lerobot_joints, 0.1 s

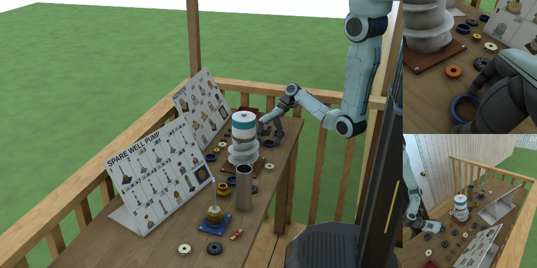R joints 44 -6 107 43 -95 -45, 411 -98 22, -10 37 -92, 97 26 0, 40, tips 20 15 149, 20 95 150, 8 53 90, -14 48 80. Torso joints 695. Base. Camera 261 1517 994, 25 -83 -50, -96 -26 -4
{"j1.pos": 44.3, "j2.pos": -6.4, "j3.pos": 106.9, "j4.pos": 42.9, "j5.pos": -95.2, "j6.pos": -45.4, "grip.pos": 34, "thumb_x.pos": 19.7, "thumb_y.pos": 15.1, "thumb_z.pos": 149.2, "index_x.pos": 19.8, "index_y.pos": 95.1, "index_z.pos": 150.2, "middle_x.pos": 7.8, "middle_y.pos": 52.6, "middle_z.pos": 89.5, "ring_x.pos": -13.9, "ring_y.pos": 48.4, "ring_z.pos": 80.1, "t1.pos": 694.6, "forward.pos": 0.0, "left.pos": 0.0, "turn_left.pos": 0.0}

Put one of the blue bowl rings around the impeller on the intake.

{"j1.pos": 44.2, "j2.pos": -6.4, "j3.pos": 106.9, "j4.pos": 42.9, "j5.pos": -95.2, "j6.pos": -45.4, "grip.pos": 29, "thumb_x.pos": 19.8, "thumb_y.pos": 19.1, "thumb_z.pos": 149.2, "index_x.pos": 19.8, "index_y.pos": 90.1, "index_z.pos": 150.2, "middle_x.pos": 8.1, "middle_y.pos": 52.7, "middle_z.pos": 90.0, "ring_x.pos": -13.9, "ring_y.pos": 48.4, "ring_z.pos": 80.2, "t1.pos": 694.6, "forward.pos": 0.0, "left.pos": 0.0, "turn_left.pos": 0.0}
